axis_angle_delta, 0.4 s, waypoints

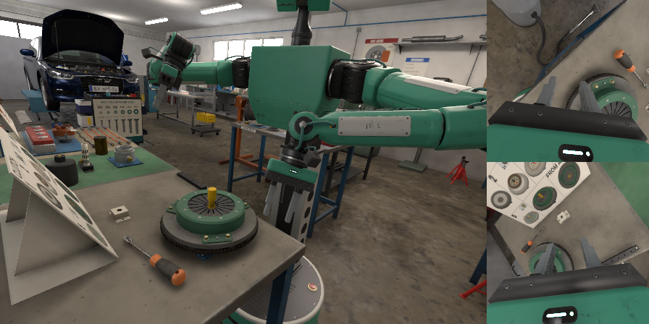R 507 -245 339, 44 0 -90, -50 -83 -25, 46. L 500 252 153, 34 1 -94, 53 -82 19, 42. Base. Camera 948 489 445, -74 -59 -33, -64 76 9

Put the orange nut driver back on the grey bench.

done
